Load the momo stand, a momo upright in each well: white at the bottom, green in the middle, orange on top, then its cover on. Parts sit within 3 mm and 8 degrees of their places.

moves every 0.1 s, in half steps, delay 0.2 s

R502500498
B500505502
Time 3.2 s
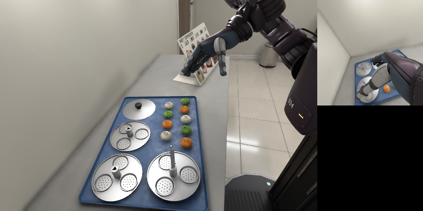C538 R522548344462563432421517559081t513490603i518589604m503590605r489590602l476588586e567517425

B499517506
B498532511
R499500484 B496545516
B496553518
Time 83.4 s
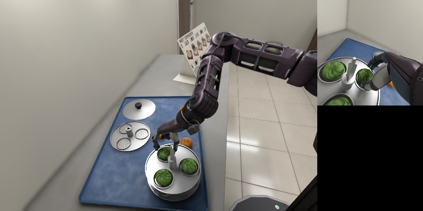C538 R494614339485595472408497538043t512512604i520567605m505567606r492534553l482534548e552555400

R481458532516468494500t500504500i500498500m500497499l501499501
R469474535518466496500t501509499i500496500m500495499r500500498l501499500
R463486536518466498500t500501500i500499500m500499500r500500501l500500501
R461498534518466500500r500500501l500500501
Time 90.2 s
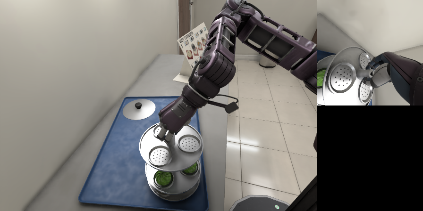C538 R499586327474593524426497433020t513522605i520554605m505554606r491535547l482535542e554530392

R502510496i499495499m500493497r500501500
R502510498
R502510498
R502510498
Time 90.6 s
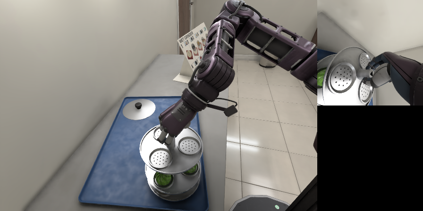C538 R499588327474593525426497432020t513522605i520554605m505554605r491536547l482535542e553532392

R504510498
R504510498
R502510498
R502510498
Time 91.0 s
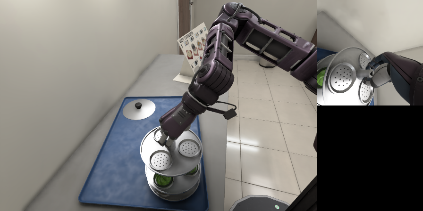C538 R499591327474593525426497432020t513522605i520554605m505554605r491536547l482535542e553533392

R502510498
R502508498
hold
hold
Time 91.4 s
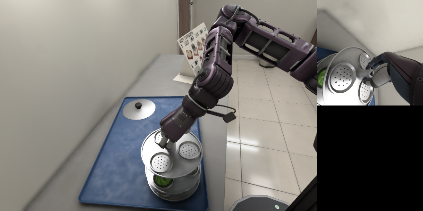C538 R499593327474593525426497432020t513522605i520554605m505554605r491536547l482535542e552535392

hold
R502514498500500498500
R502532498
R500540500500500498500
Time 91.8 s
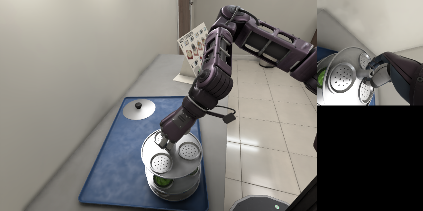C538 R499594327474593525426497432020t513522605i520554605m505554605r491536547l482535542e552535392

R500538500t499509498i499496499m500495498e492518501
R500524500t500503500i500499500m500498500
R502510498t500499500i500501500m500501500
Rt500497500i500503500m500503500
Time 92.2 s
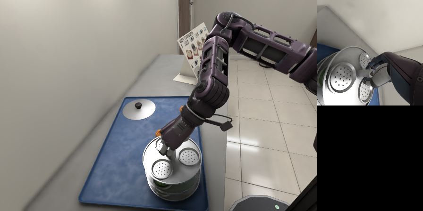C538 R499602327475594525426498432021t513521605i520555605m505554606r491536547l482535542e550539392

Rt500495500i500505500m500505500
Rt500493500i500508500m500509500r500498502l501498502
Rt500496500m500507500r500498503l500498504
R502500498r500498506l500499503
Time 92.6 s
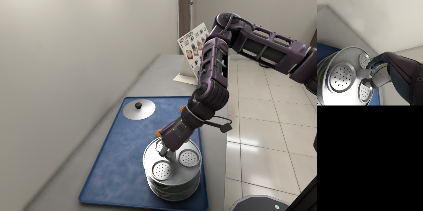C538 R499602327475594525426498432028t513518605i520558605m505558606r491536547l482535542e550540392

Rl500499505
R502498498
R502488498r500500502
R502474500t500494500i500506500m500506500r500500502
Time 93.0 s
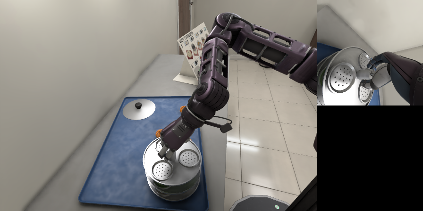C538 R499602327475594525426498432037t513515605i520564605m505564606r492534553l482533547e550540392

R501458506t500490500i500510500m500510500l500500501
R499448514
R501452528
R502466544
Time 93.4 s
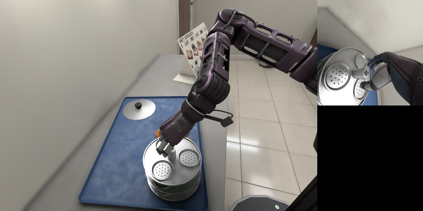C538 R499596328475594525426498432050t513508605i520571606m505571606r492534555l482532549e551537393

R506486564500498500500e547500550
R510502581
R515520595
R520532601498500498500
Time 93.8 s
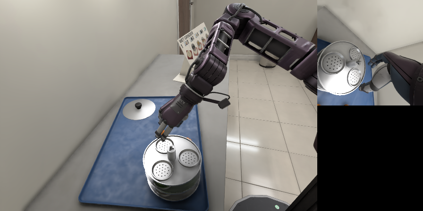C538 R499591339475594524427498432056t513505605i520574605m505574606r492534555l482532550e558535399

R524540602
R526544598500498498500
R527548596
R529546596500498500500
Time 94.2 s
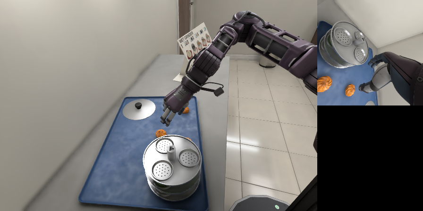C538 R503598360475594523427497432056t513505605i520574605m505574606r492534555l482532550e572543413

R529548596498500500500
R531548595
R531548595500500498500
R531548595500498498500
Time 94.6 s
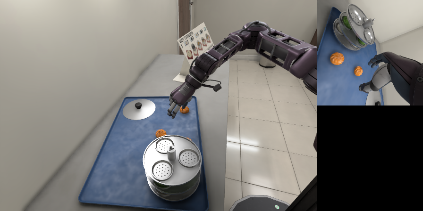C538 R510609382475595521428497431056t513505605i520574605m505574606r492534555l482532550e592557424

R529546596
R529546594
R526540580
R520532566
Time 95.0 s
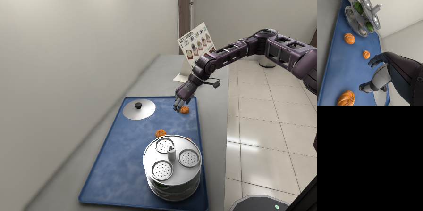C538 R515618400476595520428497430056t513505605i520574605m505574606r492534555l482532550e603563425

R514522545
R508514525
R503508510
R500502502
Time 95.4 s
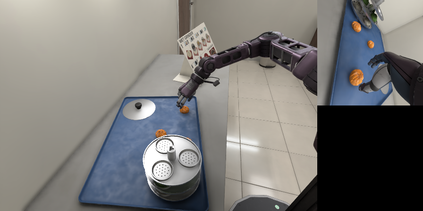C538 R519624412476595521428497430056t513505605i520574605m505574606r492534555l482532550e609567426

hold
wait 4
R498500496
hold
hold
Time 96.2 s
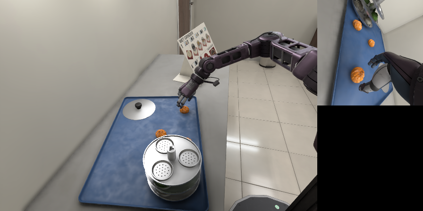C538 R520624413476595521428497430056t513505605i520574605m505574606r492534555l482532550e609567426

hold
R502516498
R502532498
R502542498
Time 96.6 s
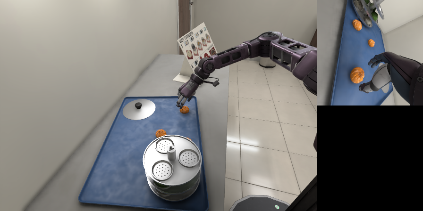C538 R519625413476595521428497430056t513505605i520574605m505574606r492534555l482532550e609567426

R500538498t500505500i500494500m500494500
R500526498t500511500i500488500m500488500
Ri500488500m500488500
Rt500510500i500488500m500487500
